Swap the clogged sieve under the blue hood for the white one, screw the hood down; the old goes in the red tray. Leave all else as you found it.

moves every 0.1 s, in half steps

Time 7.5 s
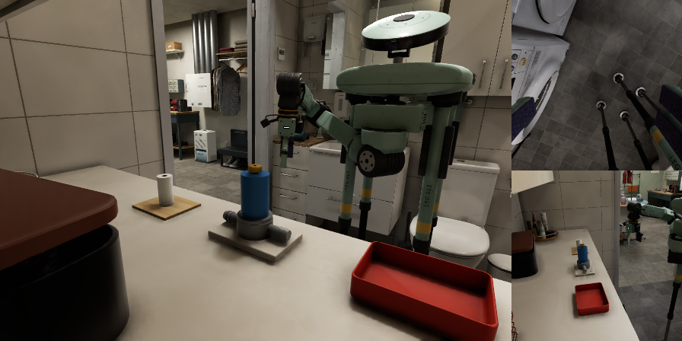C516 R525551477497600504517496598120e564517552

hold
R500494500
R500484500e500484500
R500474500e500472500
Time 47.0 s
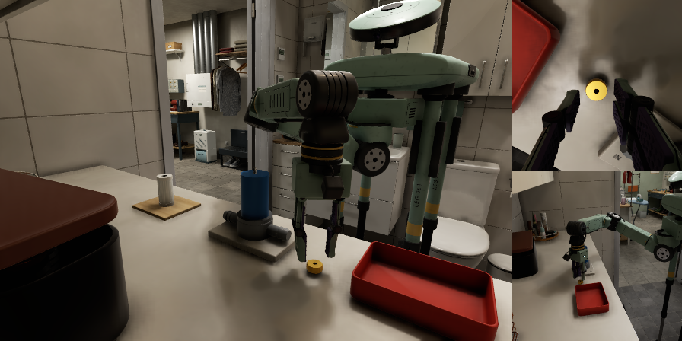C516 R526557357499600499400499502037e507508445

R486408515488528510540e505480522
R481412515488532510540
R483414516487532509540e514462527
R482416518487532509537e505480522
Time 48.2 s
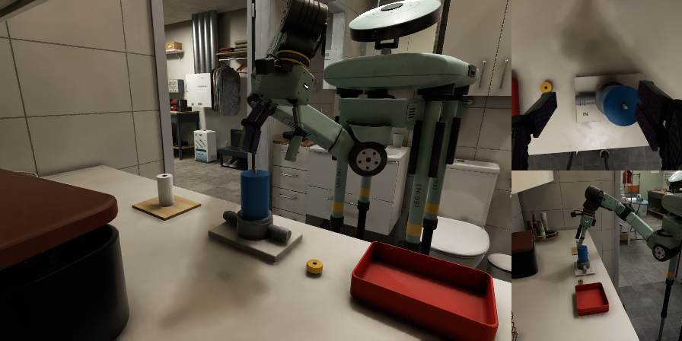C516 R507522377475594475423496564085e509499477

R464502536490516502500
R474502525493512501500
R488502512
R496500505499502502500
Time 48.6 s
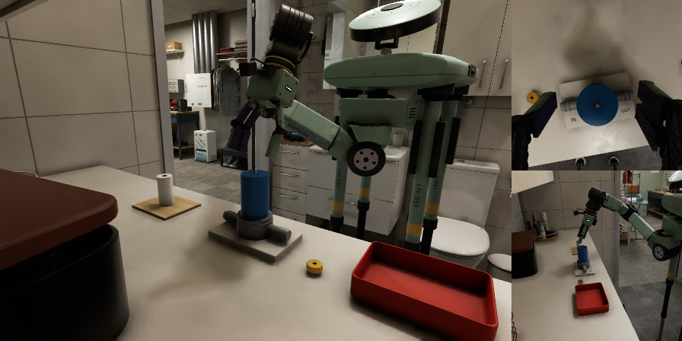C516 R500522385471591472431500572085e509502485

R500500500
R502500501500500500500
R500504500500500500486
R500520500
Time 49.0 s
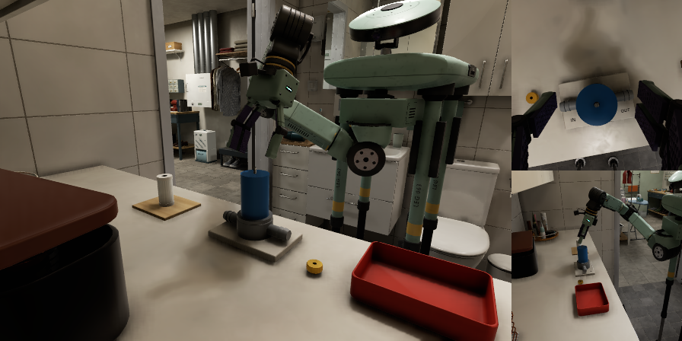C516 R500523385470591472431500572084e509502485

R500542500
R500560500
R500568500
R502562501
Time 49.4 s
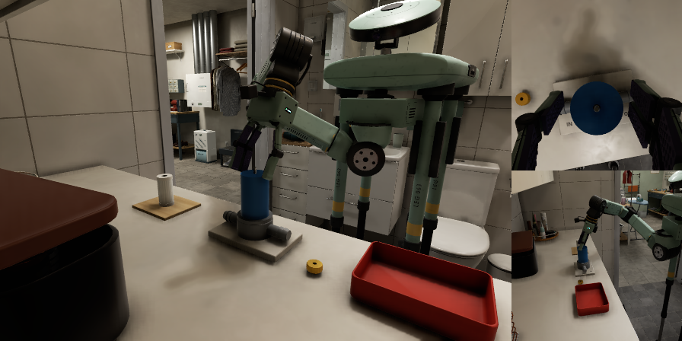C516 R500534385470591472431500573071e507506487

R500550500
R500538500
R500528500
hold
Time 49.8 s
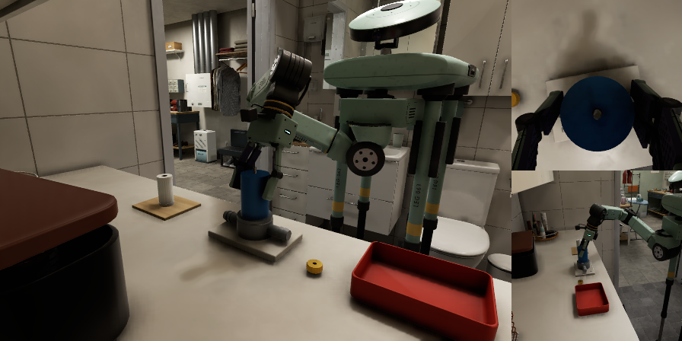C516 R500543385470591472431500573071e506510489

R499504502
R500500500
R500500500501500498480
hold
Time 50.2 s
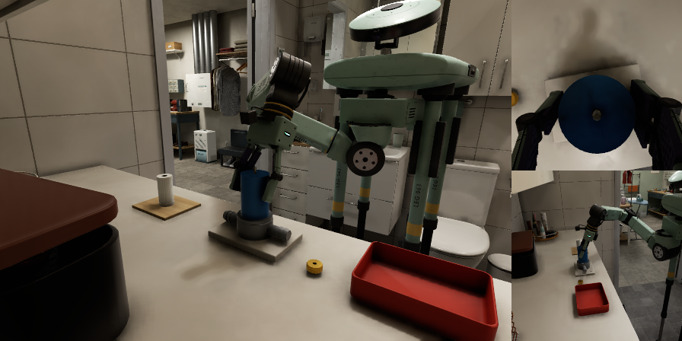C516 R500543385470591472431500573071e506510489

R500500500500500500500
hold
hold
hold
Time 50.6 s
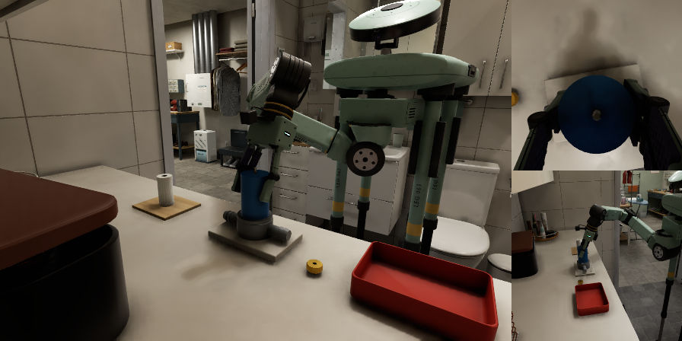C516 R500543385470591472431500573056e506510489

hold
R500500500500500500494
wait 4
R500472500e500496496
R500442500
R500412500
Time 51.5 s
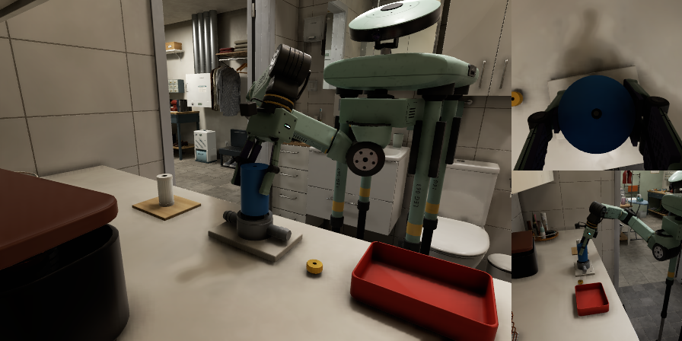C516 R500538385471591472431500573056e506509488

R499396502
R493394505
R478398514500504500500
R450434533500508500500
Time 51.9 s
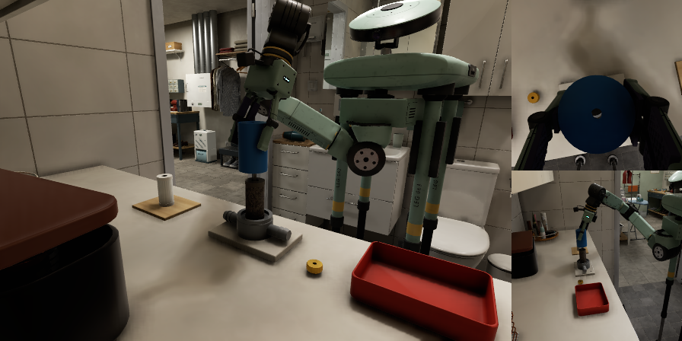C516 R498516386471591472432500573056e510499485

R425472552500512500500
R411506563500514500500
R412528561500514500500
R426554551499516502500
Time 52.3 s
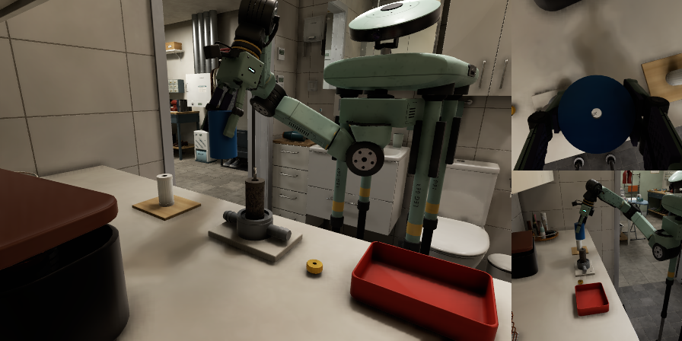C516 R480515399469592475439501579056e511502493

R446580538501516503500e490546538
R463598526502516501500
R476606517500514500500
R482600514500512500500
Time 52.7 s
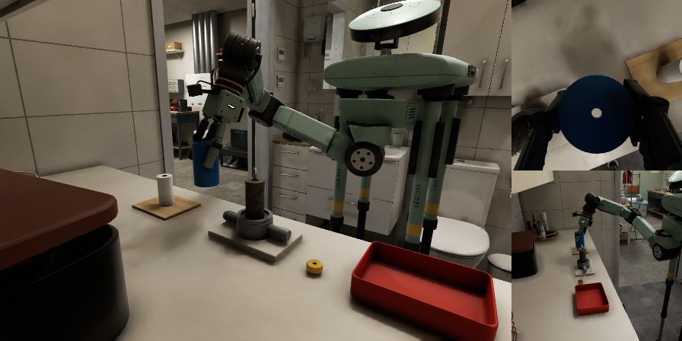C516 R471534405465591479448500586056e509512500

R486588511500510500500
R489568508500508500500
R495544506500506500500
R498520504
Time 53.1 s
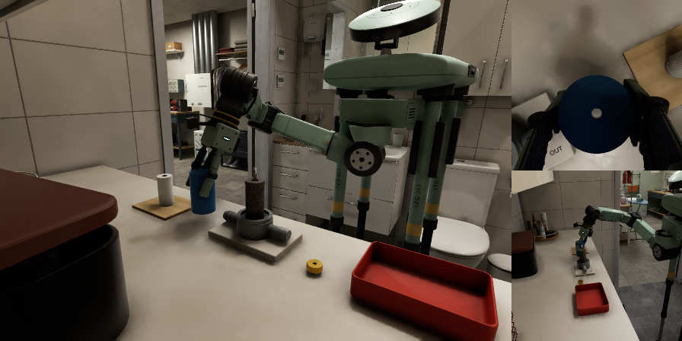C516 R469549407464591481454500589056e508518504

hold
R500500500
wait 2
R500506500
R500514500
